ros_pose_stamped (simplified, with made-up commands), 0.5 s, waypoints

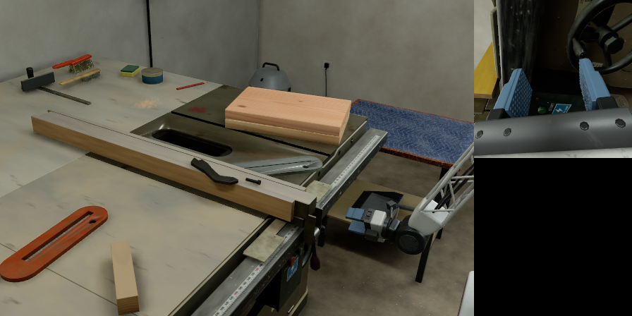R 533 -67 766, 99 -4 -11, -12 -42 -90, 60. Camera 214 1275 1672, 43 -78 -46, -87 -49 2
pose: {position: {x: 0.5328, y: -0.0669, z: 0.7661}, orientation: {x: -0.620, y: 0.412, z: -0.572, w: 0.344}}
gripper: {position: 0.0600}

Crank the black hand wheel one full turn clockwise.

pose: {position: {x: 0.5402, y: -0.0742, z: 0.7173}, orientation: {x: -0.660, y: 0.257, z: -0.669, w: 0.227}}
